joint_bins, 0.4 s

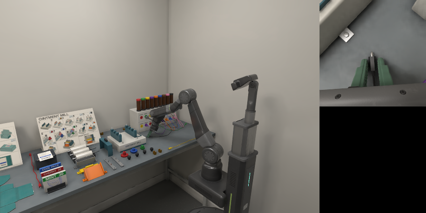R joints -15 37 77 21 45 -45, 645 148 15, 30 34 -89, 74 -67 0, 18. Torso joints 319. Base. Camera -701 1042 732, 77 -58 -27, -61 -80 -1

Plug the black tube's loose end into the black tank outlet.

128 120 129 123 133 138 0 128 128 128 128
